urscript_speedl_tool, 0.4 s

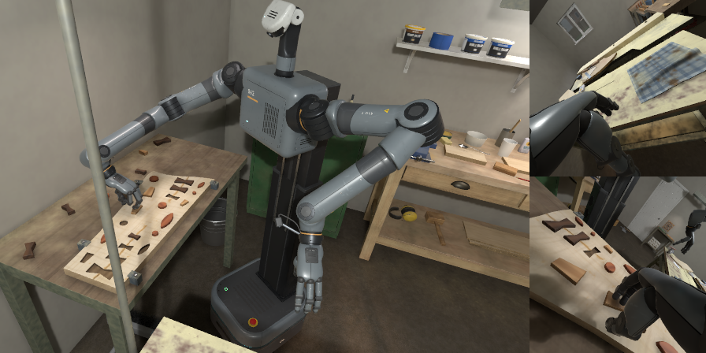R -435 829 1015, 0 100 1, 98 0 -18, 33, tips 17 22 123, 26 72 125, 6 72 124, -13 40 66. L 174 741 595, 0 100 0, -4 0 100, 96, tips 17 13 122, 29 -106 123, 6 -107 125, -18 -107 121. Base. Camera 1725, 6 54 84, 99 -11 0

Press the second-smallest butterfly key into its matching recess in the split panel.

speedl(in_tool([0.164, -0.065, -0.024, -0.01, -0.01, 0.89]), a=5) # right
rq_move(196) # right
set_thumb([0.000, 0.005, -0.001]) # right
set_index([0.000, -0.001, -0.001]) # right
set_middle([0.000, 0.000, 0.000]) # right
set_ring([0.000, 0.000, 0.000]) # right
speedl(in_tool([0.000, 0.000, 0.000, 0.00, 0.00, 0.00]), a=5) # left
rq_move(0) # left
set_thumb([0.000, 0.000, 0.000]) # left
set_index([0.000, 0.000, 0.000]) # left
set_middle([0.000, 0.000, 0.000]) # left
set_ring([0.000, 0.000, 0.000]) # left
set_base([0.000, 0.000, 0.000])
